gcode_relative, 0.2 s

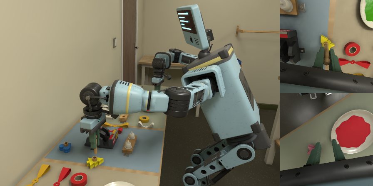R 406 11 78, 0 -1 -100, 0 100 -1, 30. L 386 720 97, -2 0 -100, -13 99 0, 13. Base. Camera -82 1304 575, 41 -85 -34, -90 -44 2

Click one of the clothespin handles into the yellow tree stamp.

T2 G91 G1 X0.2 Y0.5 Z-0.6 A0.0 B0.0 C0.0 S0.0
